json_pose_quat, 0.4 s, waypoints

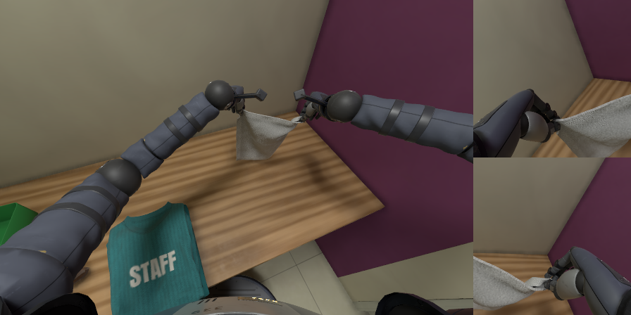R 646 -238 329, 30 14 -94, 93 -27 25, 0, tips 15 39 124, 21 53 126, 5 51 126, -12 46 122, -28 49 109. L 682 -16 325, 24 -17 -95, -96 9 -26, 0, tips 17 -39 124, 22 -51 126, 3 -45 124, -12 -47 122, -28 -48 109. Base. Head 0 52. Camera 125 0 751, 62 0 -78, 0 -100 0
{"right": {"position": [0.646, -0.238, 0.329], "rotation": [0.036, 0.779, 0.605, 0.162], "gripper": 0.000, "thumb": [0.015, 0.039, 0.124], "index": [0.021, 0.053, 0.126], "middle": [0.005, 0.051, 0.126], "ring": [-0.012, 0.046, 0.122], "little": [-0.028, 0.049, 0.109]}, "left": {"position": [0.682, -0.016, 0.325], "rotation": [0.033, -0.656, 0.739, -0.147], "gripper": 0.000, "thumb": [0.017, -0.039, 0.124], "index": [0.022, -0.051, 0.126], "middle": [0.003, -0.045, 0.124], "ring": [-0.012, -0.047, 0.122], "little": [-0.028, -0.048, 0.109]}, "base": [0.000, 0.000, 0.000], "head": [-0.001, 0.901]}

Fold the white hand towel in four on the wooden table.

{"right": {"position": [0.688, -0.244, 0.281], "rotation": [0.037, 0.779, 0.604, 0.163], "thumb": [0.021, 0.079, 0.101], "index": [0.019, 0.028, 0.114], "middle": [0.005, 0.039, 0.119]}, "left": {"position": [0.720, -0.021, 0.275], "rotation": [0.034, -0.657, 0.739, -0.149], "thumb": [0.021, -0.078, 0.101], "index": [0.018, -0.026, 0.113], "middle": [0.006, -0.037, 0.119]}}
